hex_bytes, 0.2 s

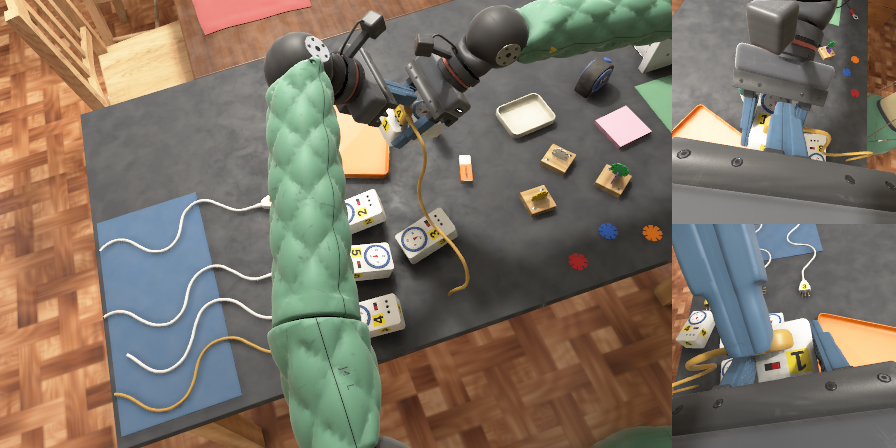R 26 722 562, -75 62 -25, -36 -6 93, 55. L 47 647 557, 69 66 30, 36 5 -93, 0. Camera 928, -8 88 47, 100 9 0

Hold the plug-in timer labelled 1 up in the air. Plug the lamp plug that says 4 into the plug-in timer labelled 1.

7FD8048068008008009E37C17F982E800800800FFF
